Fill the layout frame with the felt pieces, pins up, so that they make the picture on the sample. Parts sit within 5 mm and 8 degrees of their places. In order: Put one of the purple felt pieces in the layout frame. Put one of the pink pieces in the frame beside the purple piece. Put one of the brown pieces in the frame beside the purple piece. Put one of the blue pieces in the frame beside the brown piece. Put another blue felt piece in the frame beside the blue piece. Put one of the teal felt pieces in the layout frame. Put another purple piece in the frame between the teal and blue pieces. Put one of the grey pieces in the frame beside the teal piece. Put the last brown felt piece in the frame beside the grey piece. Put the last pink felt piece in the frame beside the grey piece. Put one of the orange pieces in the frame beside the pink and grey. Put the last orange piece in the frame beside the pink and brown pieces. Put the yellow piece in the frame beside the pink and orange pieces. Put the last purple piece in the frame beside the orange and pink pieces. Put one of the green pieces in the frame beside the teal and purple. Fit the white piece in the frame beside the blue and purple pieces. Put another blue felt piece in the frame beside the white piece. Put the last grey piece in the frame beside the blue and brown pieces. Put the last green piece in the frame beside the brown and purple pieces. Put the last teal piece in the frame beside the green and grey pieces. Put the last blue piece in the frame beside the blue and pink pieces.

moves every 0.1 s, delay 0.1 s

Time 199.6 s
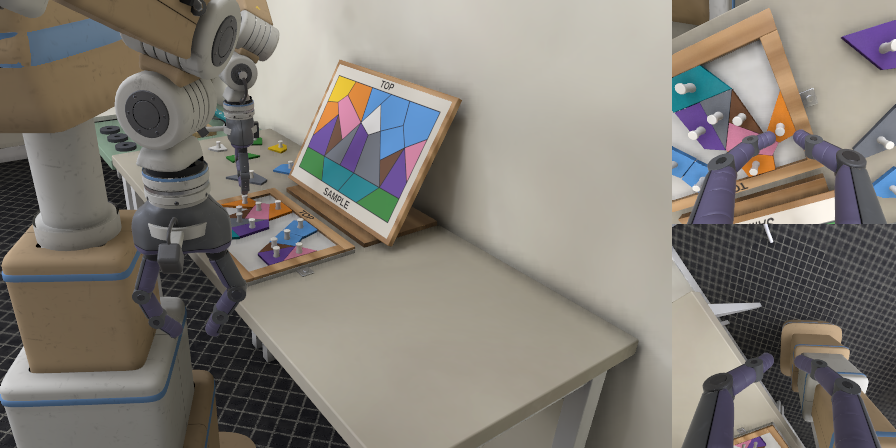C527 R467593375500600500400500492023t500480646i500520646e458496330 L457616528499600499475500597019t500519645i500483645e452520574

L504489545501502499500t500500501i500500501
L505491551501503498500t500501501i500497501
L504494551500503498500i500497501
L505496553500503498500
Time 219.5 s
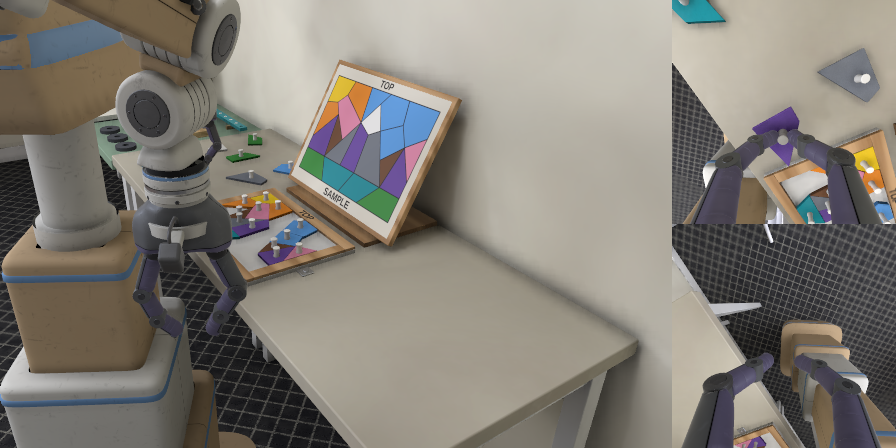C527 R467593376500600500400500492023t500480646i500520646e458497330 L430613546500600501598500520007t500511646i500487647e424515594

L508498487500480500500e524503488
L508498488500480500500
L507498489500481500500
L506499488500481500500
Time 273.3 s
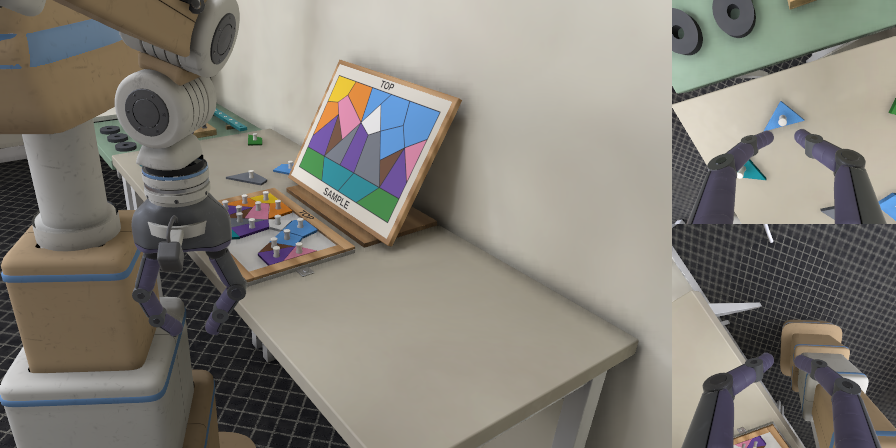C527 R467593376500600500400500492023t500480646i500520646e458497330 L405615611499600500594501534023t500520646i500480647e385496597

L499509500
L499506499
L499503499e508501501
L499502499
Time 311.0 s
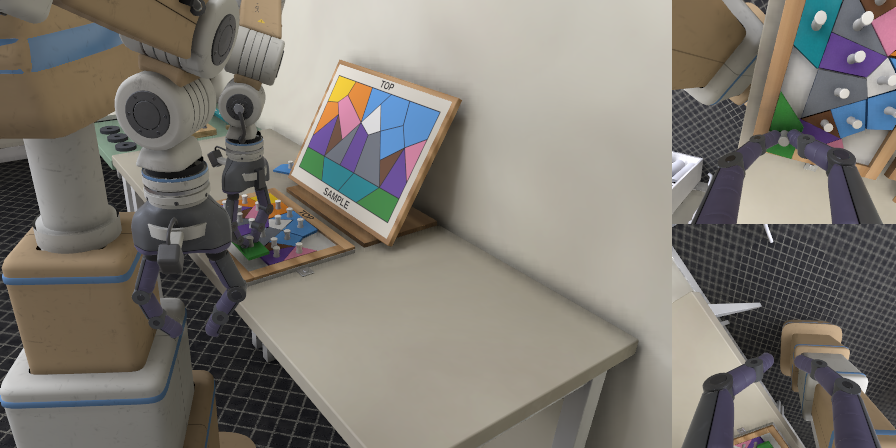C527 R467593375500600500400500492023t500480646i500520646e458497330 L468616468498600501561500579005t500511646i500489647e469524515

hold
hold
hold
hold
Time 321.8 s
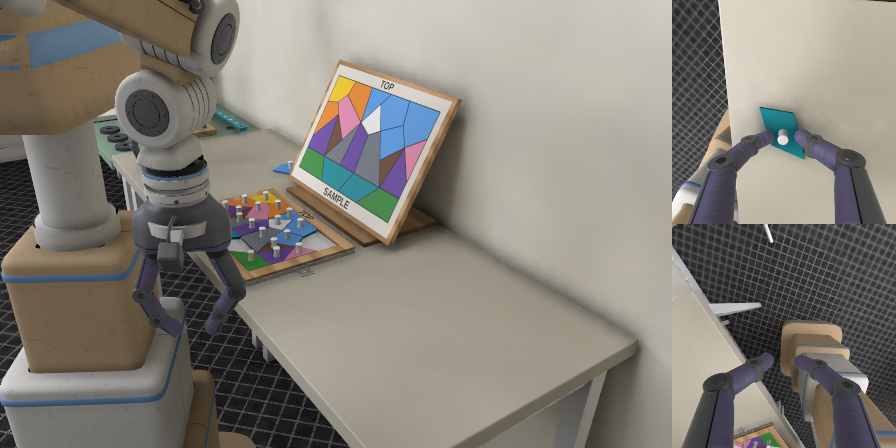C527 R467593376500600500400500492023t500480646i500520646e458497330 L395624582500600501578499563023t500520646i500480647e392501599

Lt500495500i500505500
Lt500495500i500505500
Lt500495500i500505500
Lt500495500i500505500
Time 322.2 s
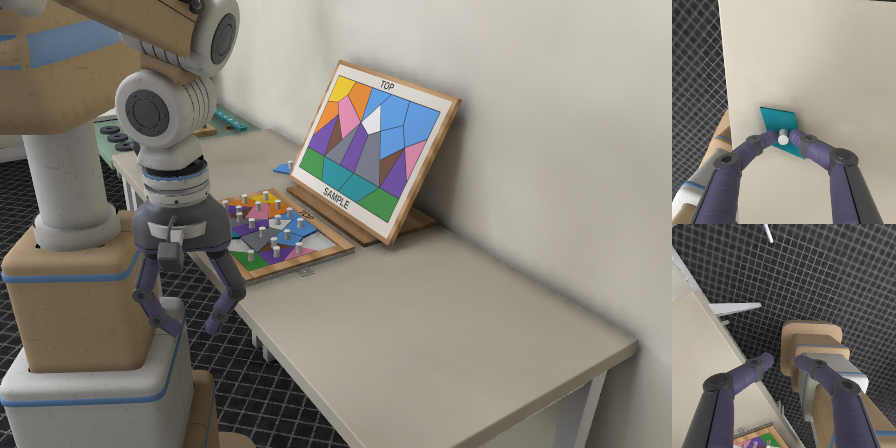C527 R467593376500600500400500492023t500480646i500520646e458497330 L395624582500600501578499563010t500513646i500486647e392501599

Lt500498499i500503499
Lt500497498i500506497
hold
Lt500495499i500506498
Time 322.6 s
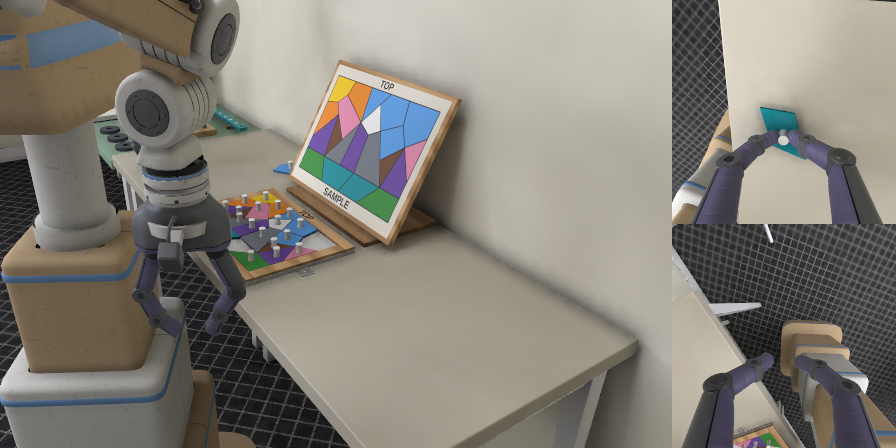C527 R467593376500600500400500492023t500480646i500520646e458497330 L395624582500600501578499563007t500512646i500488647e392501599

Lt500495499
L499498499
L499492499
L500486499
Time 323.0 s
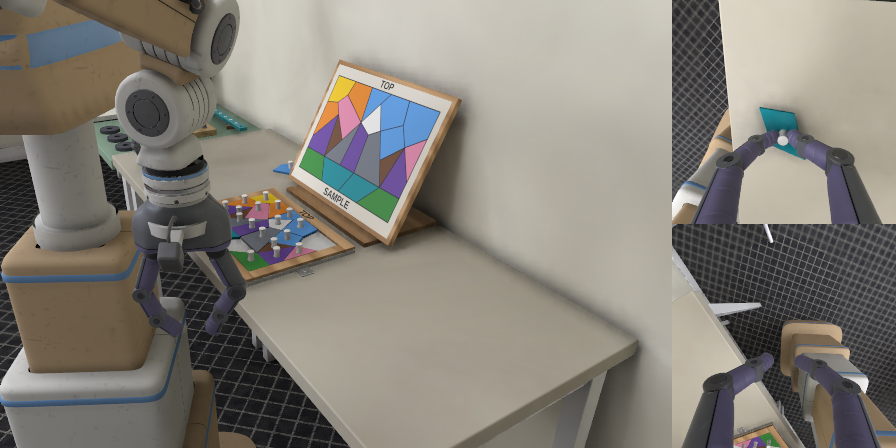C527 R467593376500600500400500492023t500480646i500520646e458497330 L395624582500600501578500563006t500511646i500488647e392501598

Re501500500 L501480498e490482498
L503477494
L511481480500502500500
L521488465500503500500
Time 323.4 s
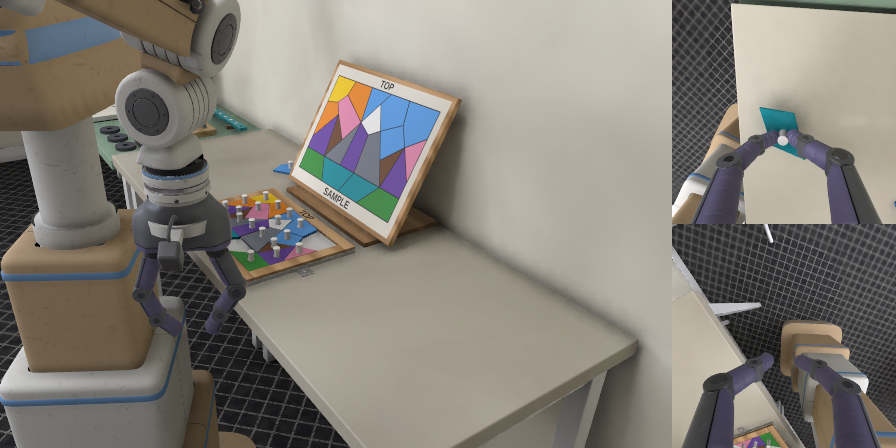C527 R467593376500600500400500491023t500480646i500520646e458497330 L396616581500600501578499562006t500511646i500488647e388494598

L526493457500504501500
L526496455500504500500
L525497457500504500500
L525497456500503500500
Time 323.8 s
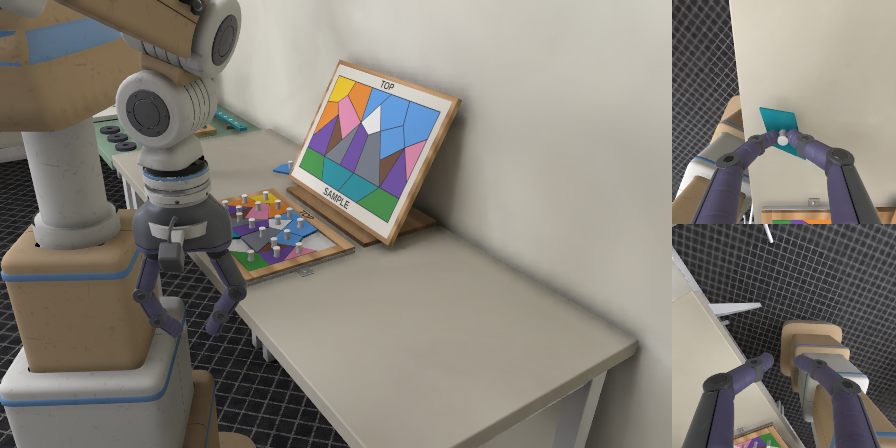C527 R467593376500600500400500492023t500480646i500520646e458497330 L407613563500600501582500558006t500511646i500488647e393499599

L525497456500503500500
L525497455499504500500
L526498454500504500500
L528499452500504500500
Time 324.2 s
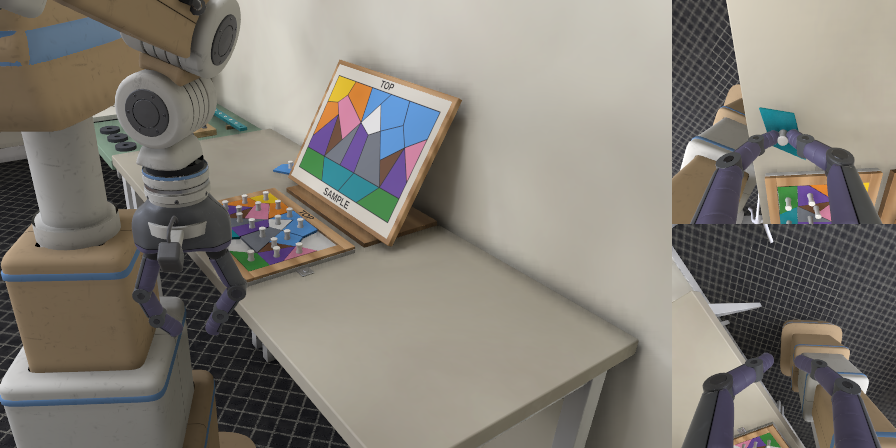C527 R467593376500600500400500492023t500480646i500520646e458497330 L418612544500600500585500553006t500511646i500488647e411513597

L529499453501504501500e590534444
L529499453501504501500e587519432
L530500452502504500500e577505427
L530500453502503500500e558493431
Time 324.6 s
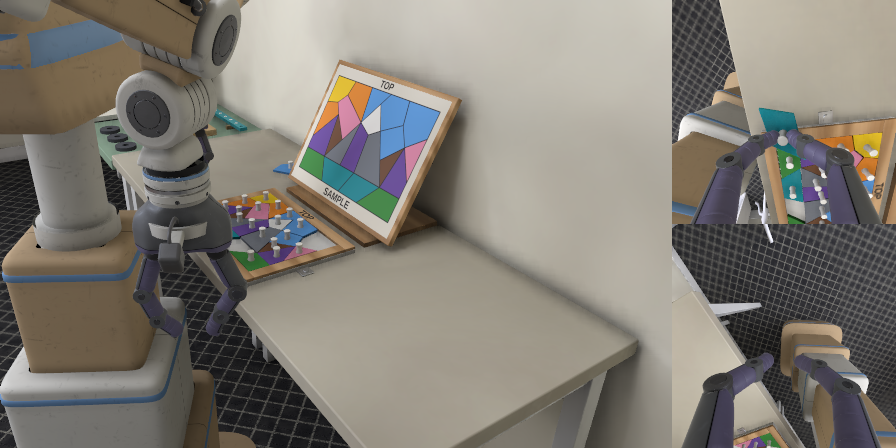C527 R467593376500600500400500492023t500480646i500520646e458497329 L431612524501600500588500548006t500511646i500488647e446528576

L529499453501503501500e543485439
L529499454500504501500
L529499456500504500500e520490457
L527499458499504500500
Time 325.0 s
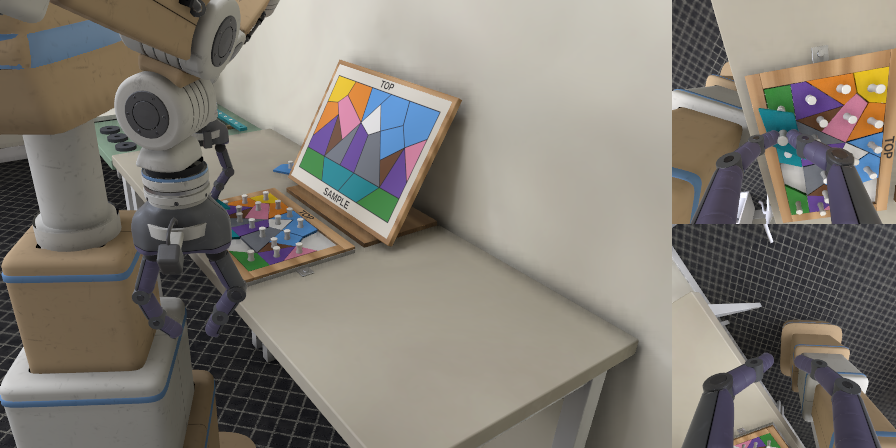C527 R467593375500600500400500492023t500480646i500520646e458497329 L445613504500600501590499543006t500510646i500488647e466524550

L525499459499504500500
L523499460499503500500
L518499468500502499500
L513500478500502499500
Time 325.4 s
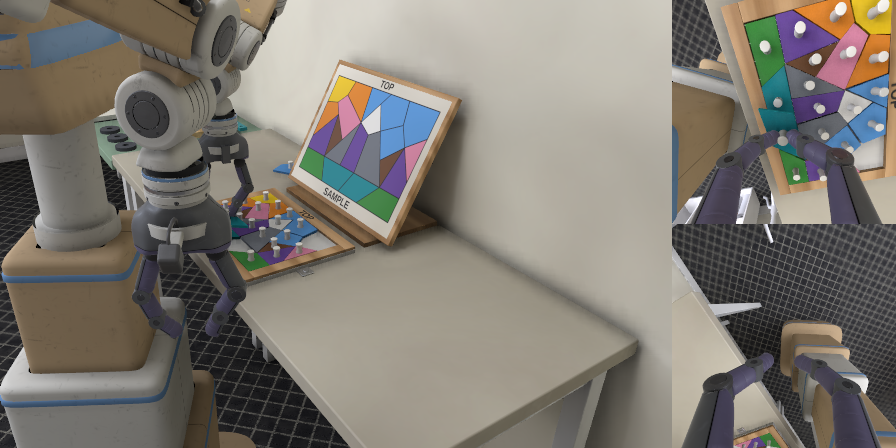C527 R467593375500600500400500492023t500480646i500520646e458497329 L456613487500600501592500539006t500510646i500488647e470522534

L508503486
L504505492499501499500
L501506498
L499506500
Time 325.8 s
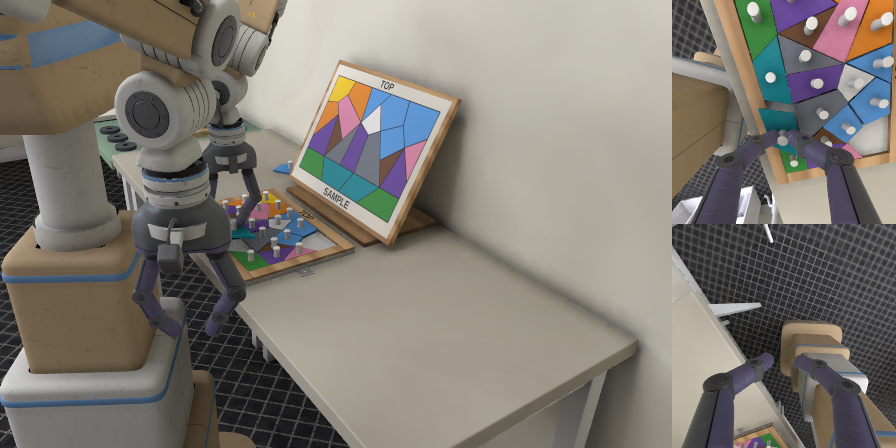C527 R467593375500600500400500492023t500480646i500520646e458497330 L459615481500600501593499537006t500510646i500488647e470522527

L499505501
L499503501
L499501502
hold
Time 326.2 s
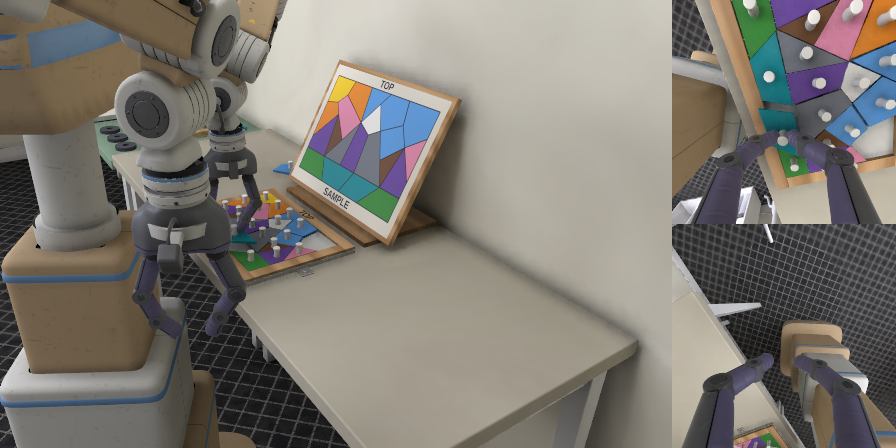C527 R467593375500600500400500492023t500480646i500520646e458497329 L459617481501600501593499537006t500510646i500488647e470524527

L499499501
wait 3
L498499501
L498499502
L498499502
hold
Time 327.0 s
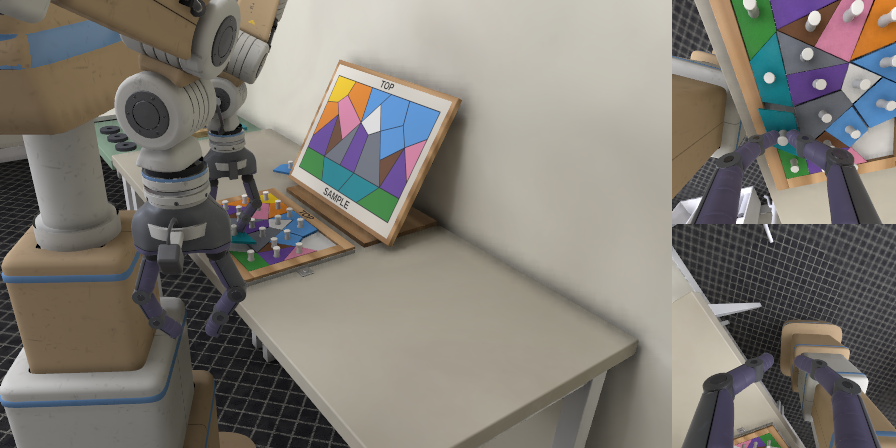C527 R467593375500600500400500492023t500480646i500520646e458497329 L459617481501600501593499537006t500510646i500488647e470524528

hold
L499502502500501500500
L500504502500502500500
L500506502500502500500
L499506502500502500500
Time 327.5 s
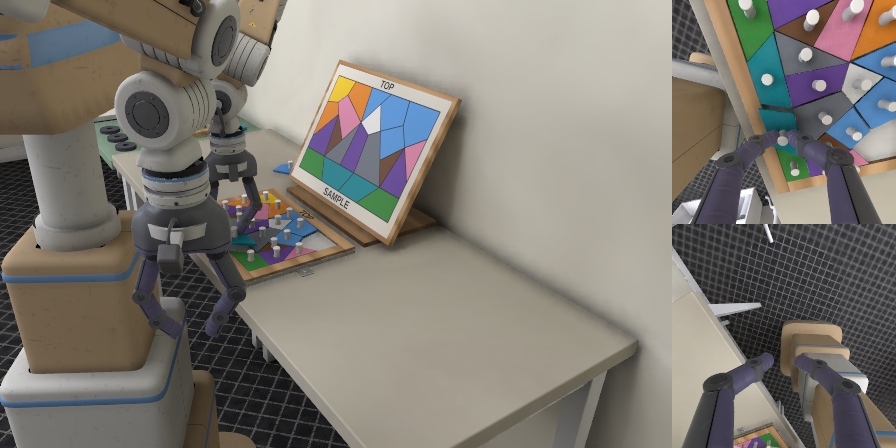C527 R467593375500600500400500492023t500480646i500520646e458497329 L459618482501600501594499535006t500510646i500488647e469525528

L499504502
L499502501
L499501501
L499501501
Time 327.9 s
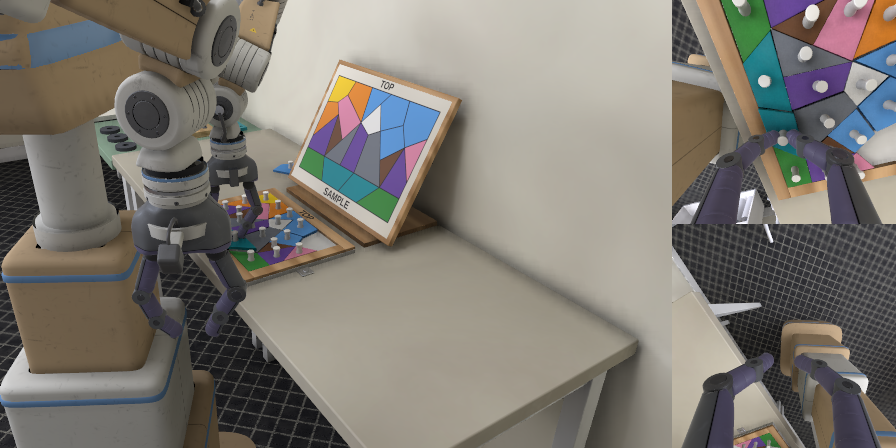C527 R467593375500600500400500492023t500480646i500520646e458497329 L459621482501600501594499534006t500510646i500488647e469526528

hold
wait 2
L498499500
L498498499500501500500
hold
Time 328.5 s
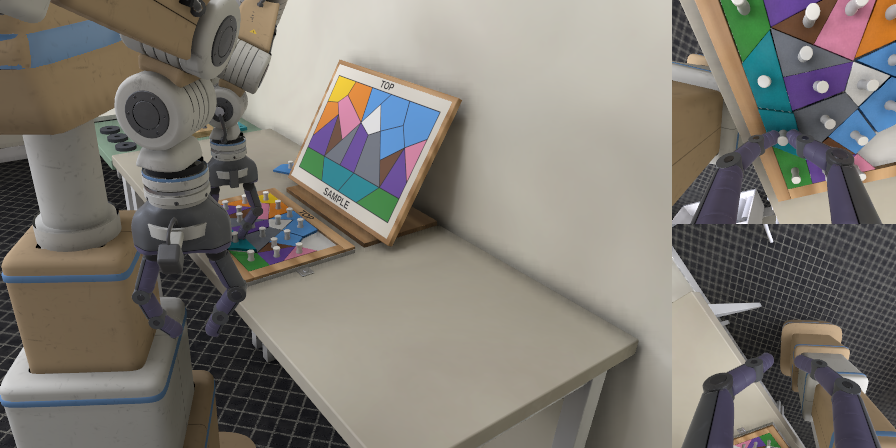C527 R467593375500600500400500492023t500480646i500520646e458497329 L459621482501600501594499534006t500510646i500488647e469526528

hold
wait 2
L500500501
hold
hold
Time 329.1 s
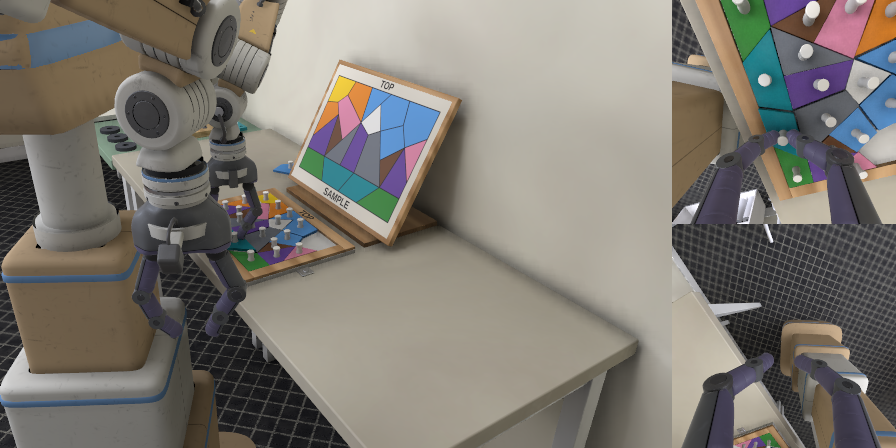C527 R467593375500600500400500492023t500480646i500520646e458497329 L459621482501600501594499533006t500510646i500488647e469526527

hold
L499500502
L499502502
L499503501
hold
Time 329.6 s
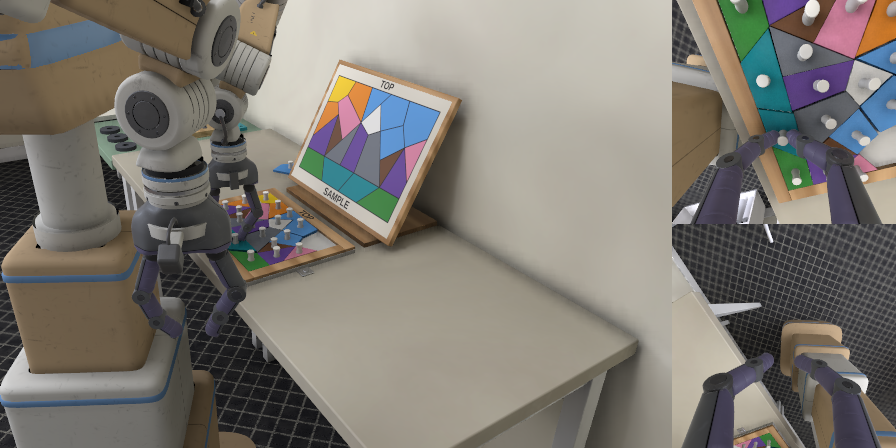C527 R467593375500600500400500492023t500480646i500520646e458497329 L459622482500600501594499533006t500510646i500488647e468527528

L498500501
L498500501
hold
hold
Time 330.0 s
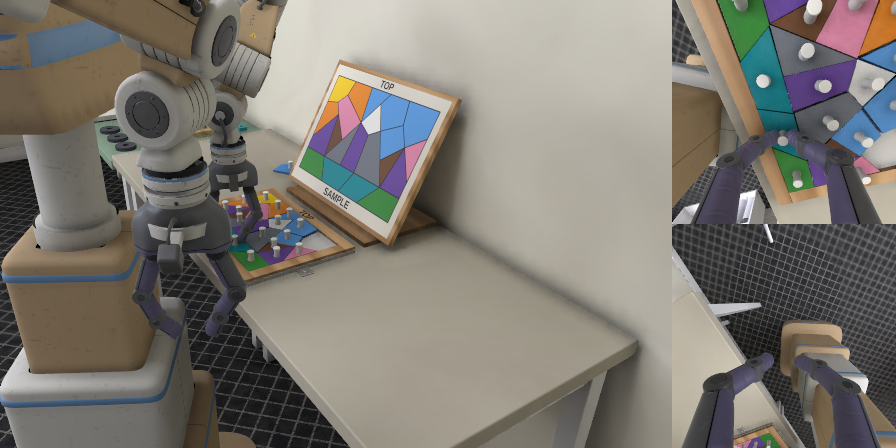C527 R467593375500600500400500492023t500480646i500520646e458497329 L459623482500600501594499533005t500510646i500488647e468527528

hold
Lt500498499i500503499
Lt500501500i500501500
Lt500502500i500498500
Lt500504500i500495500
Lt500509500i500491500
Lt500507500i500493500
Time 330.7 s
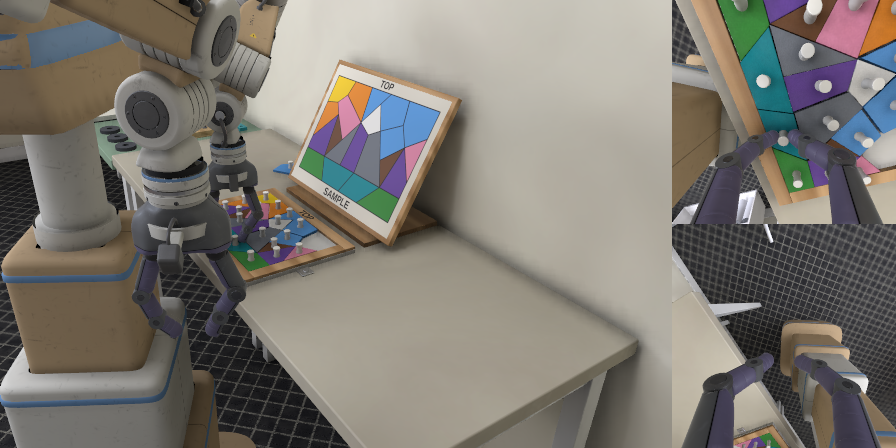C527 R467593375500600500400500492023t500480646i500520646e458497329 L459623482500600501594499533010t500513646i500486647e468527528

Li500496500
Li500499500
hold
hold
L499493501
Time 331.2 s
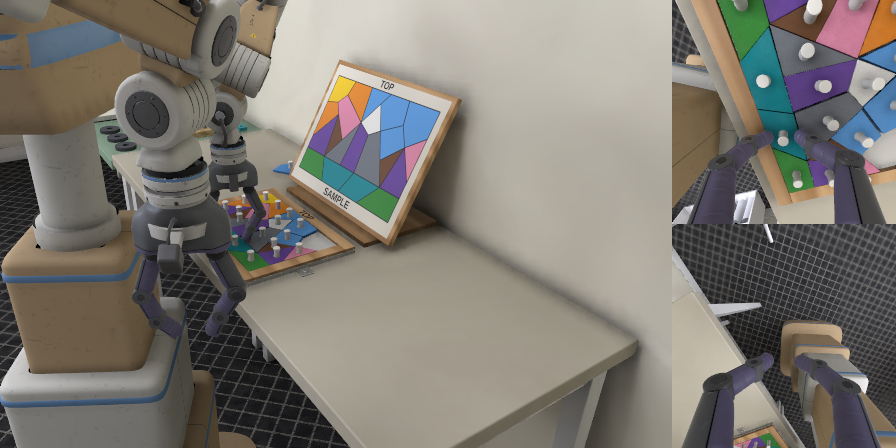C527 R467593375500600500400500492023t500480646i500520646e458497329 L459623482500600501594499533023t500520646i500480647e468527528

L499488502
L499482502
L498479505500501500500
L495482518500504500500e505485516
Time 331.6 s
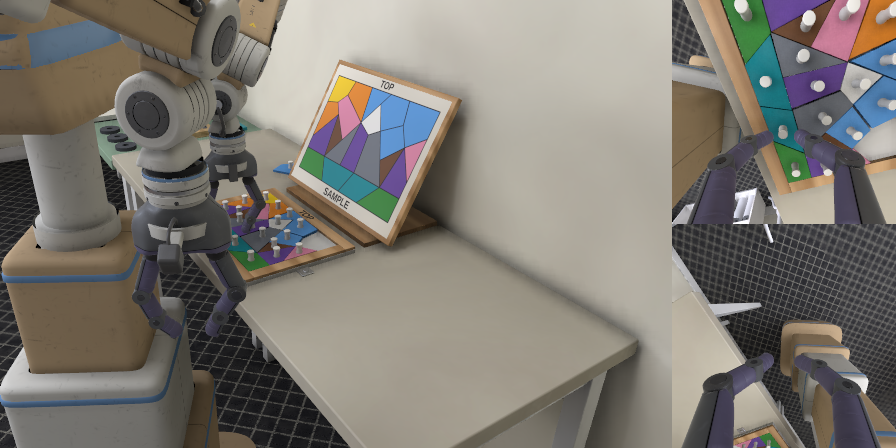C527 R467593375500600500400500492023t500480646i500520646e458497329 L459617482501600501594499533023t500520646i500480647e469525528

L492486533500506500500
L492489544500507501500
L492491550500509501500
L493492552500509500500
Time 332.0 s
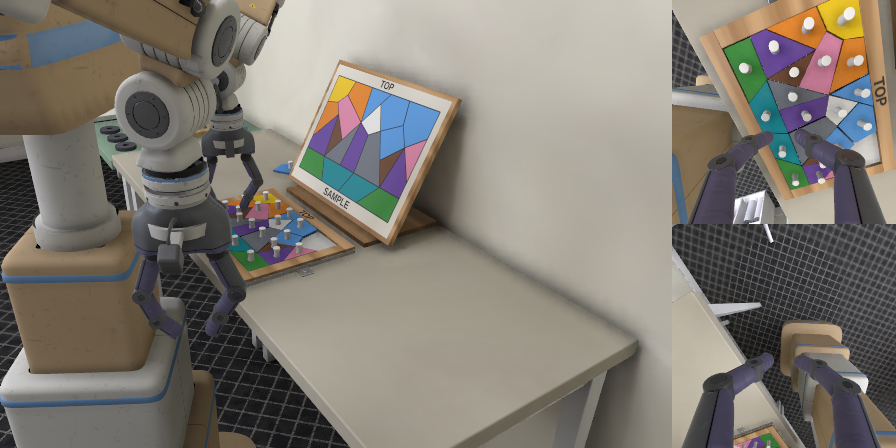C527 R467593375500600500400500492023t500480646i500520646e458497330 L456612497501600501597499524023t500520646i500480647e470519540

L493494552500509500500
L494496552501509501500
L496498552501509501500e474487550
L498500549500509500500
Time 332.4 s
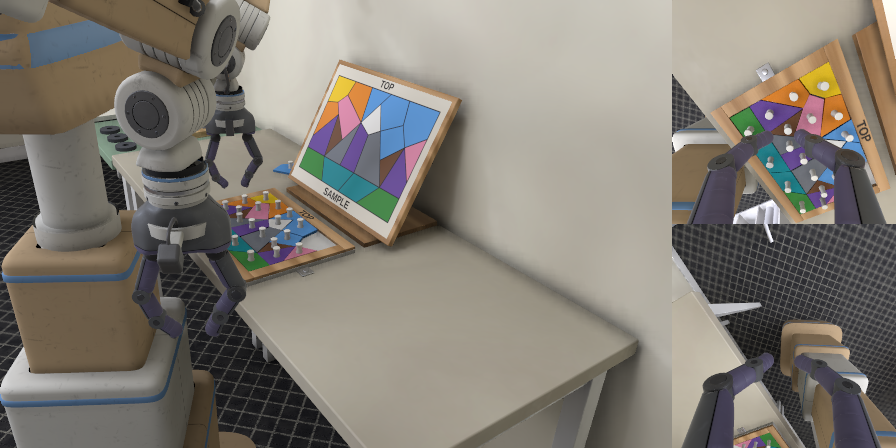C527 R467593375500600500400500492023t500480646i500520646e458497329 L454610519500600501599500511023t500520646i500480647e462515563

L500501548500509500500
L503500550500509500500
L506500551500509500500
L508500550500510500500
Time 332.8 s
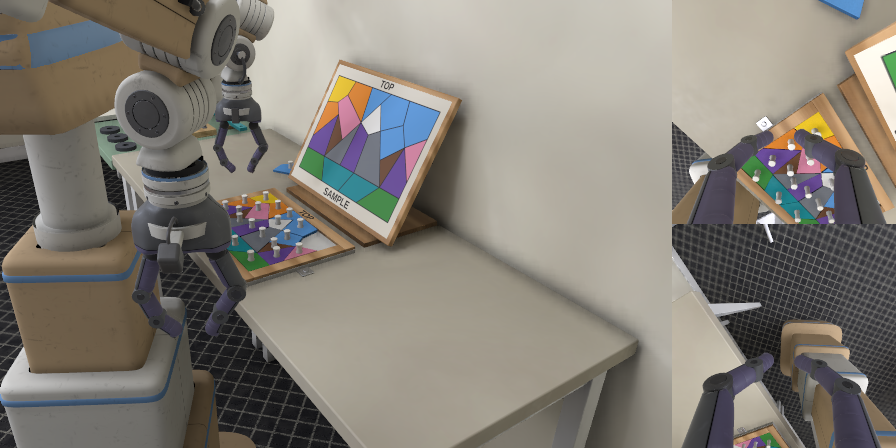C527 R467593375500600500400500492023t500480646i500520646e458497329 L455610540500600501600500498023t500520646i500480647e447510582

L509501548500510500500
L512503548501509500500
L517504548501509499500
L521503545500509499500
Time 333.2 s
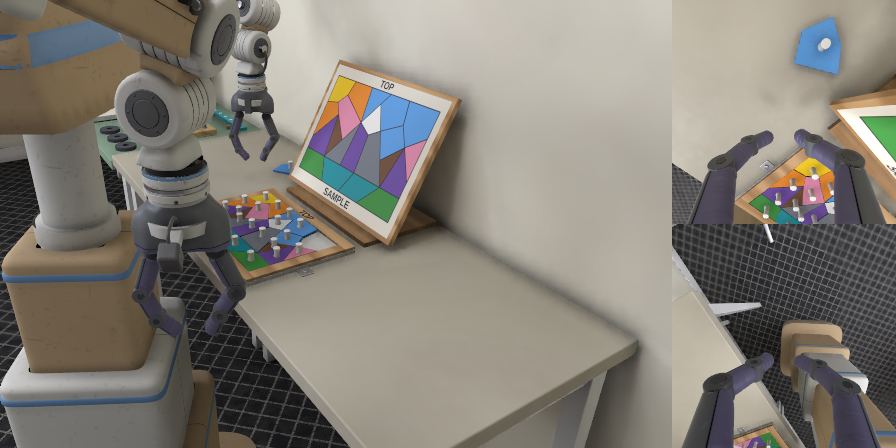C527 R467593376500600500400500492023t500480646i500520646e458497329 L459612561500600501599500484023t500520646i500480647e434506591

L525501541500509500500
L527501535501509500500
L526502528501508499500
L522504520501506499500
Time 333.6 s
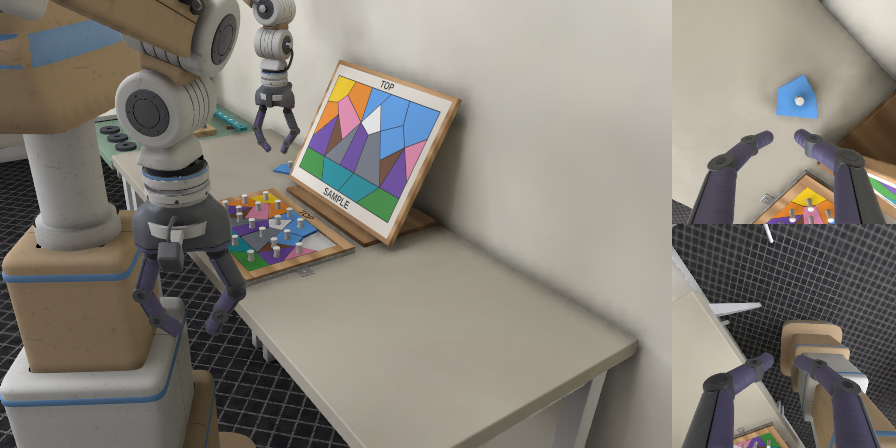C527 R467593376500600500400500492023t500480646i500520646e458497329 L470613578500600500596500471023t500520646i500480647e433506592

L515505512501504500500
L508507506
L502509502
L500508500
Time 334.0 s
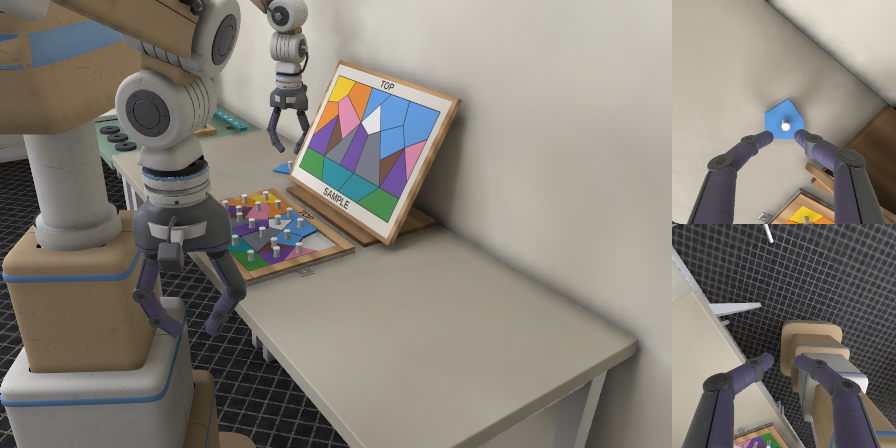C527 R467593376500600500400500492023t500480646i500520646e458497329 L476616583500600501594501467023t500520646i500480647e438508588

L500506500
L500504499
L499503499
hold
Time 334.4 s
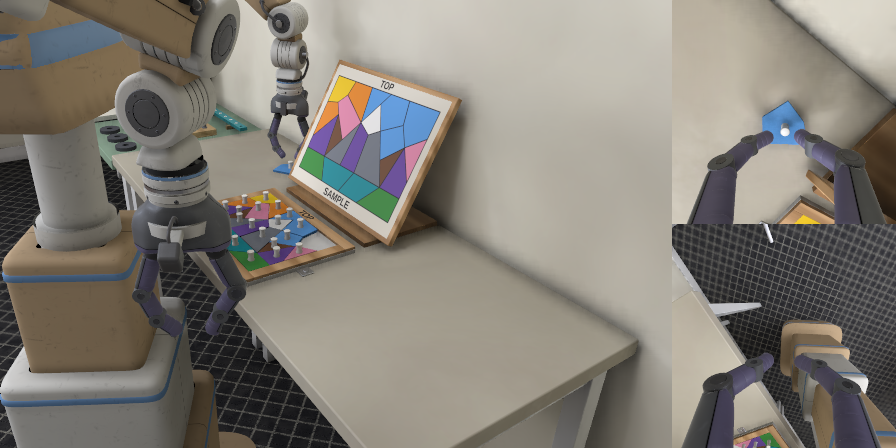C527 R467593376500600500400500492023t500480646i500520646e458497329 L476619583500600501594501467023t500520646i500480647e440510587

hold
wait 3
L500498499
hold
hold
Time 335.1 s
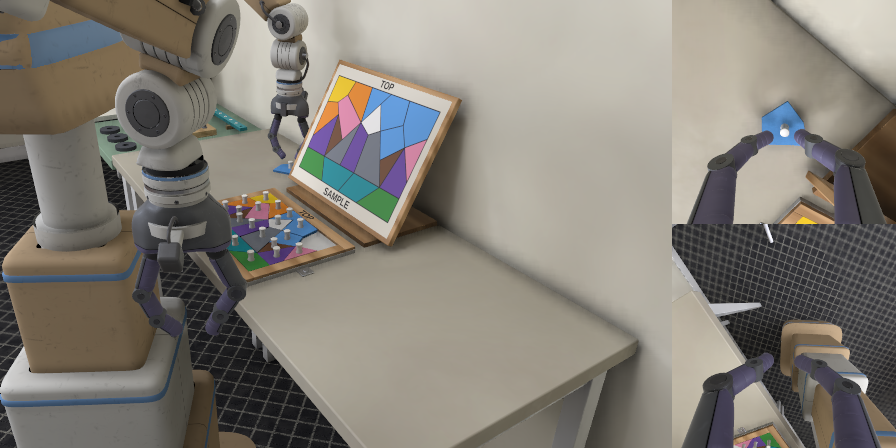C527 R467593376500600500400500492023t500480646i500520646e458497329 L477620583500600501594500467023t500520646i500480647e440510587

hold
L499501499
L499504498
L499506498
L498506498
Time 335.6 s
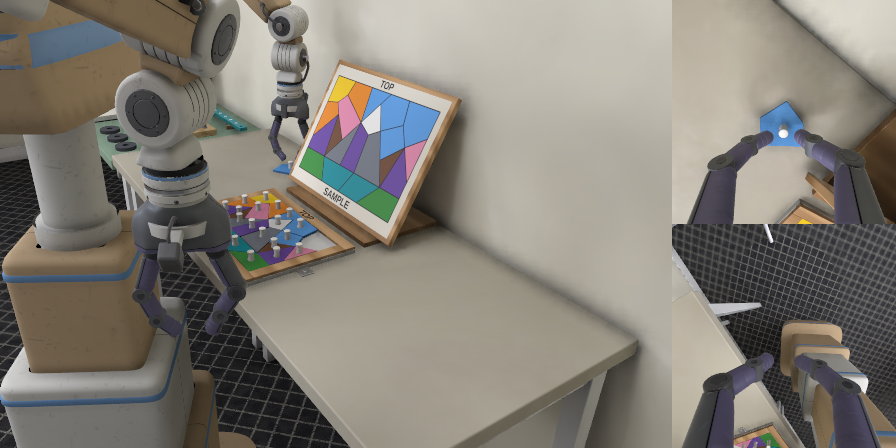C527 R467593376500600500400500492023t500480646i500520646e458497329 L477621583500600501594500467023t500520646i500480647e440511587

L499505499
L500504499
hold
L499501500
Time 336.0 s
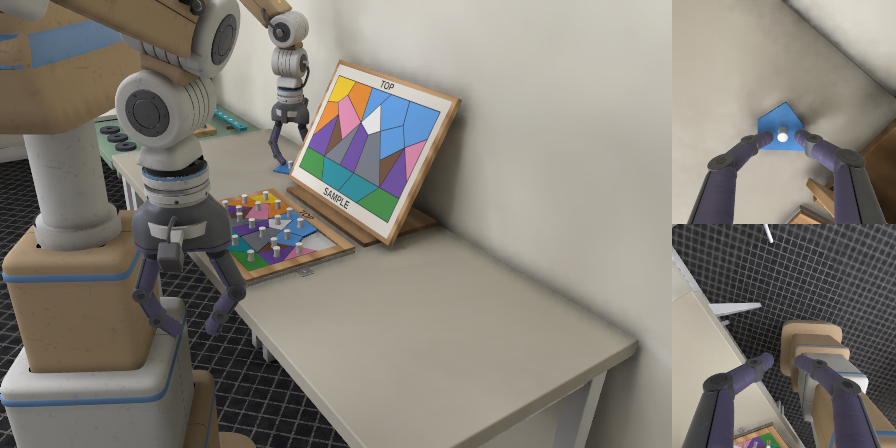C527 R467593376500600500400500492023t500480646i500520646e458497329 L477624582500600501594501467023t500520646i500480647e441513586

hold
hold
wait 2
L500499501
hold
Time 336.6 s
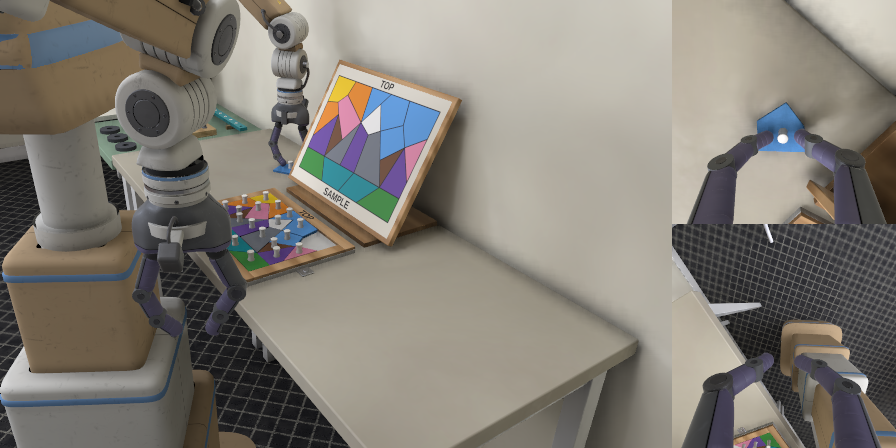C527 R467593376500600500400500492023t500480646i500520646e458497329 L477624582500600501594500467023t500520646i500480647e442513585

hold
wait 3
Lt500494500i500506500
hold
Lt500494500i500506500
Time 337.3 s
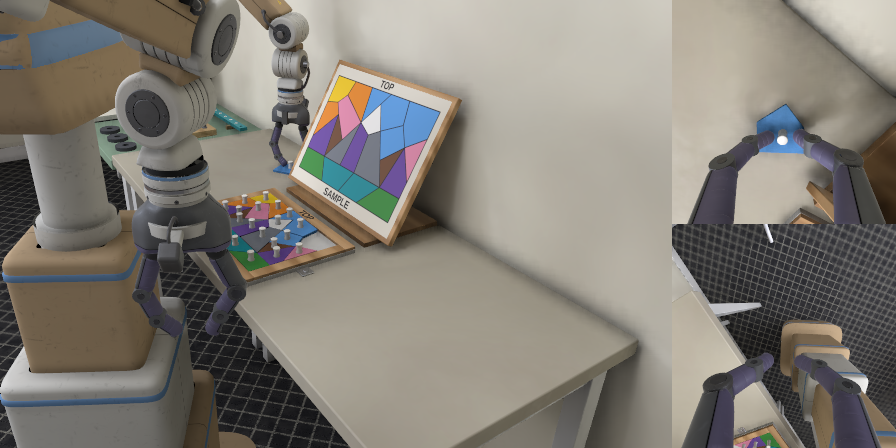C527 R467593376500600500400500492023t500480646i500520646e458497329 L477624583500600501594500467018t500517646i500483647e442513585

Lt500494500i500506500
Lt500494500i500506500
Lt500494500i500506500
Lt500497498i500506497
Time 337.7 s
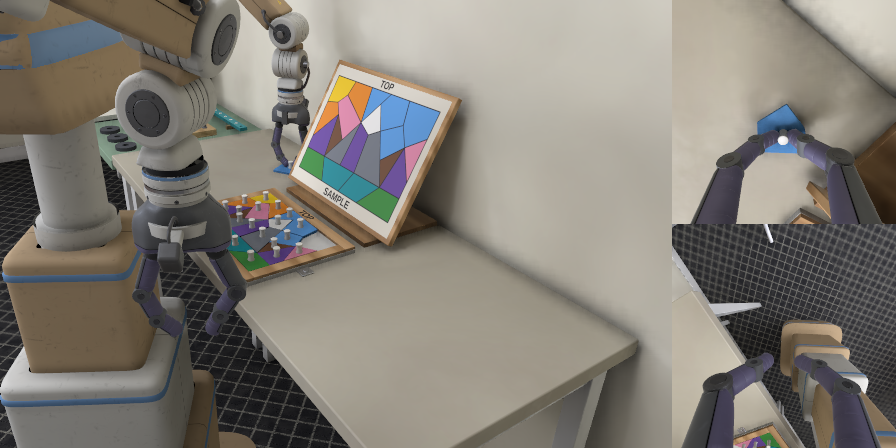C527 R467593376500600500400500492023t500480646i500520646e458497329 L477624583500600501594500467007t500511647i500488648e442513585

hold
L499499500
Lt500497498
hold
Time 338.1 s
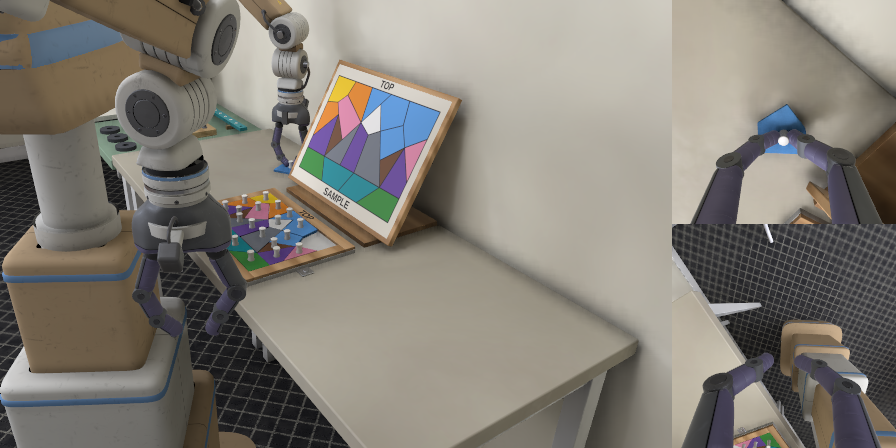C527 R467593376500600500400500492023t500480646i500520646e458497329 L477624583500600501594500467006t500511646i500488647e442514585

L499495499
L498489500
L497483500
L496480498500498500500
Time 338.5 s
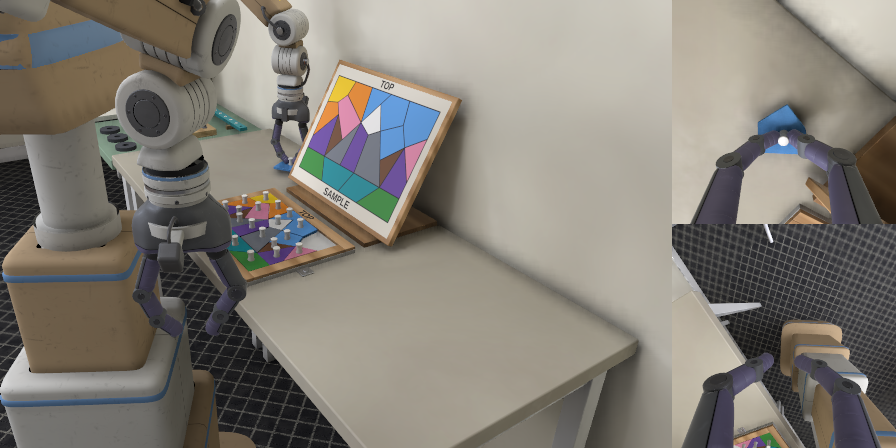C527 R467593376500600500400500492023t500480646i500520646e458497329 L477622583500600501594500467006t500511646i500488646e441512586

L491482495500493500500
L483489492500487500500
L476495488500483500500
L474495485499481500500
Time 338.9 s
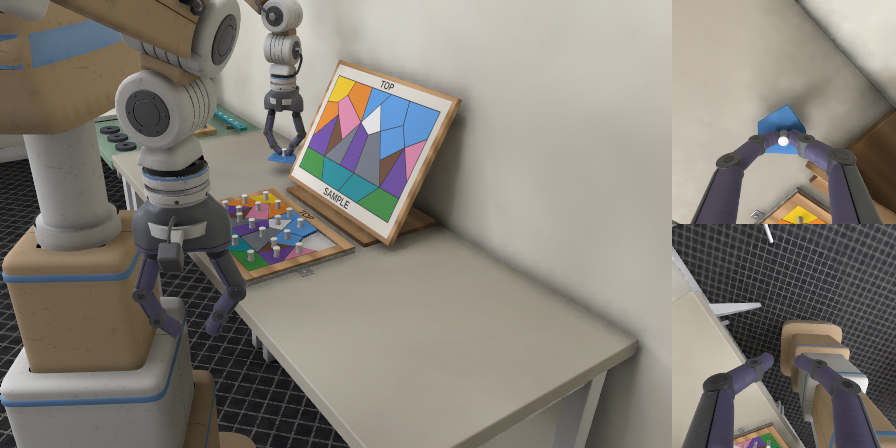C527 R467593376500600500400500492023t500480646i500520646e458497329 L472616580500600502598500480006t500511646i500488646e436508590

L475494483499481500500
L478494480500481500500
L483494476500481500500
L486496472500481501500
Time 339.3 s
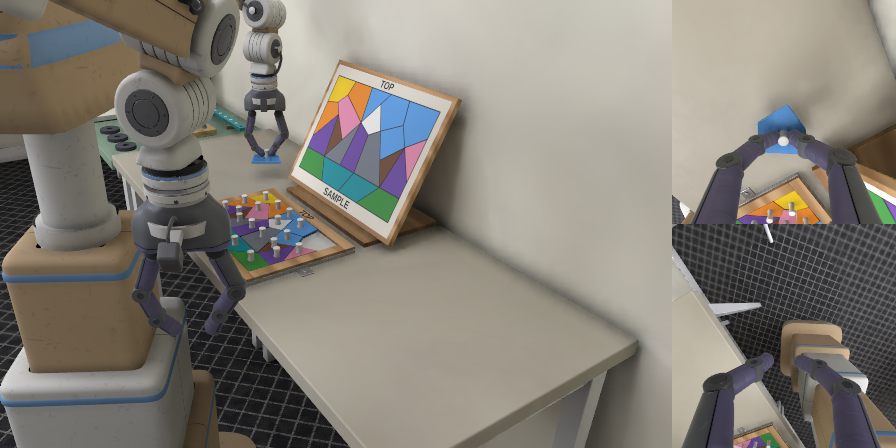C527 R467593376500600500400500492023t500480646i500520646e458497329 L463614572500600502600499508006t500511646i500488646e429508593

L492497471499481501500
L498496472499481500500
L503496471500480500500
L506498471500481500500e524504487
